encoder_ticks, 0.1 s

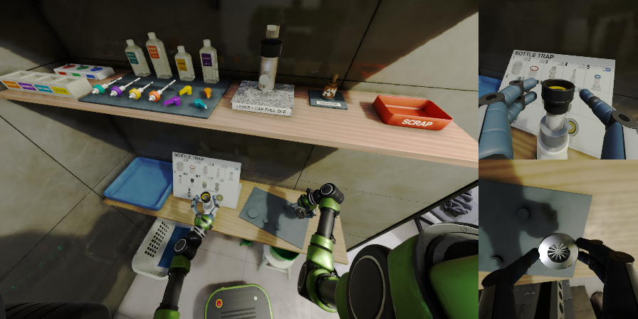R joints 33 5 96 40 -105 88, 454 -384 101, 0 -2 -100, -37 -93 2, 54, tips 0 -36 145, 12 35 147, -12 36 146. L joints -6 -20 97 111 -39 -27, 533 117 209, 100 -4 7, -4 -100 0, 65, tips 0 42 145, 12 -41 146, -12 -40 146. Torso joints 808. Base. Camera 112 -10 934, 68 -7 -73, -11 -99 0
2421,2103,3140,2498,853,3049,54,0,-36,145,12,35,147,-12,36,146,1979,1820,3156,3316,1601,1742,65,0,42,145,12,-41,146,-12,-40,146,808,0,0,2048

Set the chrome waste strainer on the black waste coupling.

2321,2088,3220,2510,821,3115,40,0,-29,144,12,29,146,-12,30,145,1980,1820,3156,3315,1601,1742,65,0,42,145,12,-41,146,-12,-41,146,808,0,0,2048
